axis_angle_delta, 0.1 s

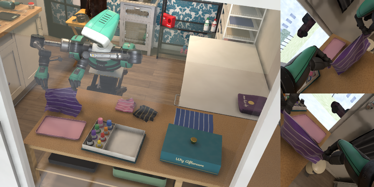R 628 -227 937, 7 0 -100, 98 19 7, 0, tips 17 43 125, 25 49 125, 8 51 126, -10 43 56, -22 42 51. L 634 -23 974, 7 0 -100, -96 26 -7, 0, tips 13 -45 125, 25 -48 125, 4 -49 126, -10 -43 56, -22 -42 51. Base. Camera 1950 592 1993, -80 -12 -59, -19 98 7

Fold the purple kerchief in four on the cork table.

right position: -1.6 0.1 -1.4; rotation: 0.05 -0.99 0.14 0.3; thumb: 0.0 2.2 -0.9; index: -0.4 -0.9 -0.4; middle: -0.3 -1.2 -0.6; ring: 0.0 0.0 0.0; little: 0.0 0.0 0.0
left position: -1.6 0.0 -1.3; rotation: -0.05 -1.00 0.00 0.5; thumb: 0.4 -2.2 -0.9; index: -0.5 0.9 -0.4; middle: 0.1 1.2 -0.7; ring: 0.0 0.0 0.0; little: 0.0 0.0 0.0
base: 0.0 0.0 0.0
